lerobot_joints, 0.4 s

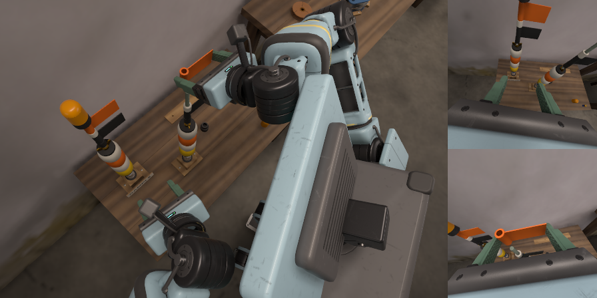R joints 158 30 -80 107 71 -109 -96, 531 -156 1221, 78 -25 -57, -30 -95 0, 88. L joints 128 35 -52 123 77 -100 -124, 482 101 1127, 63 -31 -71, -44 -90 0, 60. Torso joints 328. Base. Camera 390 144 1698, 3 -33 -94, -89 -44 13
{"right_j1.pos": 157.6, "right_j2.pos": 30.0, "right_j3.pos": -79.6, "right_j4.pos": 107.1, "right_j5.pos": 70.8, "right_j6.pos": -109.3, "right_j7.pos": -96.0, "right_grip.pos": 80, "left_j1.pos": 127.6, "left_j2.pos": 34.8, "left_j3.pos": -51.7, "left_j4.pos": 123.1, "left_j5.pos": 76.8, "left_j6.pos": -100.2, "left_j7.pos": -123.9, "left_grip.pos": 55, "t1.pos": 328.3, "forward.pos": 0.0, "left.pos": 0.0, "turn_left.pos": 0.0}

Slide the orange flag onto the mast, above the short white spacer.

{"right_j1.pos": 156.7, "right_j2.pos": 30.4, "right_j3.pos": -79.6, "right_j4.pos": 110.6, "right_j5.pos": 71.0, "right_j6.pos": -110.0, "right_j7.pos": -93.0, "right_grip.pos": 77, "left_j1.pos": 127.6, "left_j2.pos": 34.8, "left_j3.pos": -51.7, "left_j4.pos": 123.1, "left_j5.pos": 76.7, "left_j6.pos": -100.2, "left_j7.pos": -123.9, "left_grip.pos": 55, "t1.pos": 328.3, "forward.pos": -0.1, "left.pos": 0.1, "turn_left.pos": 0.0}
